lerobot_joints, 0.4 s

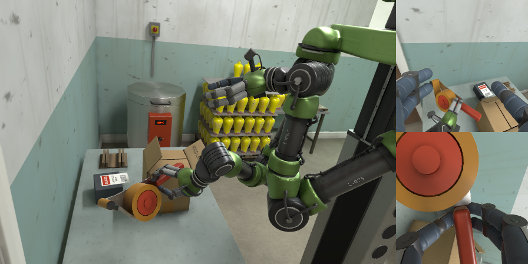R joints -30 18 104 -28 -108 57, 628 -108 268, 72 -59 -36, 27 -24 93, 15, tips 0 -16 144, 12 16 146, -12 17 146. L joints -25 36 145 38 -105 107, 511 -42 589, 86 -34 -37, -34 -94 6, 82, tips 0 50 145, 12 -49 147, -12 -49 146. Torso joints 586. Base. Camera 740 612 785, -27 -87 -41, -96 25 11
{"right_j1.pos": -29.5, "right_j2.pos": 18.3, "right_j3.pos": 104.4, "right_j4.pos": -28.1, "right_j5.pos": -108.4, "right_j6.pos": 56.9, "right_grip.pos": 12, "right_thumb_x.pos": 0.0, "right_thumb_y.pos": -16.2, "right_thumb_z.pos": 144.3, "right_index_x.pos": 11.5, "right_index_y.pos": 15.9, "right_index_z.pos": 146.1, "right_middle_x.pos": -11.5, "right_middle_y.pos": 16.6, "right_middle_z.pos": 145.9, "left_j1.pos": -25.0, "left_j2.pos": 35.9, "left_j3.pos": 144.7, "left_j4.pos": 38.1, "left_j5.pos": -104.7, "left_j6.pos": 107.5, "left_grip.pos": 65, "left_thumb_x.pos": 0.0, "left_thumb_y.pos": 50.3, "left_thumb_z.pos": 145.3, "left_index_x.pos": 11.5, "left_index_y.pos": -49.0, "left_index_z.pos": 146.5, "left_middle_x.pos": -11.5, "left_middle_y.pos": -49.2, "left_middle_z.pos": 146.3, "t1.pos": 585.8, "forward.pos": 0.0, "left.pos": 0.0, "turn_left.pos": 0.0}

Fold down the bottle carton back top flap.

{"right_j1.pos": -21.9, "right_j2.pos": 9.6, "right_j3.pos": 124.1, "right_j4.pos": -34.0, "right_j5.pos": -100.8, "right_j6.pos": 35.9, "right_grip.pos": 1, "right_thumb_x.pos": 0.0, "right_thumb_y.pos": 13.0, "right_thumb_z.pos": 128.4, "right_index_x.pos": 11.5, "right_index_y.pos": -8.7, "right_index_z.pos": 134.2, "right_middle_x.pos": -11.5, "right_middle_y.pos": -8.1, "right_middle_z.pos": 134.0, "left_j1.pos": -18.3, "left_j2.pos": 48.4, "left_j3.pos": 139.9, "left_j4.pos": 55.7, "left_j5.pos": -100.7, "left_j6.pos": 112.5, "left_grip.pos": 65, "left_thumb_x.pos": 0.0, "left_thumb_y.pos": 50.1, "left_thumb_z.pos": 145.3, "left_index_x.pos": 11.5, "left_index_y.pos": -49.4, "left_index_z.pos": 146.5, "left_middle_x.pos": -11.5, "left_middle_y.pos": -49.1, "left_middle_z.pos": 146.3, "t1.pos": 585.9, "forward.pos": -0.1, "left.pos": 0.2, "turn_left.pos": 0.0}
